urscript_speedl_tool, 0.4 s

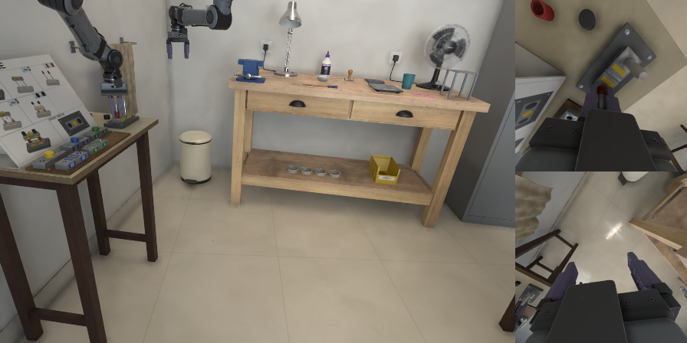R -415 202 1835, 0 100 0, 69 0 73, 94. L -546 374 1278, 0 100 0, 92 0 40, 17. Base. Camera 1210, 3 42 91, 100 -7 0

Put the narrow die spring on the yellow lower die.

speedl(in_tool([0.000, 0.000, 0.000, 0.00, 0.00, 0.00]), a=5) # right
rq_move(0) # right
speedl(in_tool([0.000, 0.000, 0.000, 0.00, 0.00, 0.00]), a=5) # left
rq_move(179) # left
set_base([0.000, 0.000, 0.000])
